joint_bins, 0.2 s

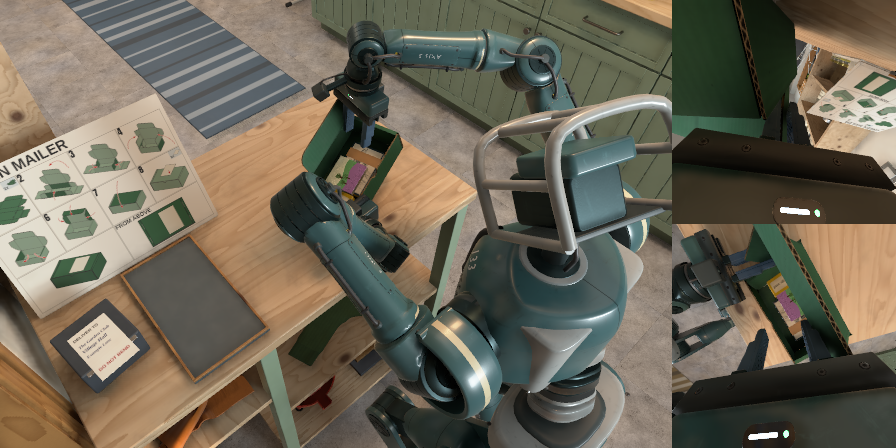R joints 133 5 -111 64 -48 94 147, 479 -5 1072, 8 0 -100, 99 -6 8, 46. L joints 126 8 -141 133 -163 99 151, 486 88 946, 100 0 0, 0 100 -8, 10. Torso joints 244. Base. Camera -111 542 1761, 49 -40 -77, -65 -76 -2

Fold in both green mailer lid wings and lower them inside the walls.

128 128 128 128 128 128 128 111 128 128 128 128 128 128 128 0 128 128 128 128
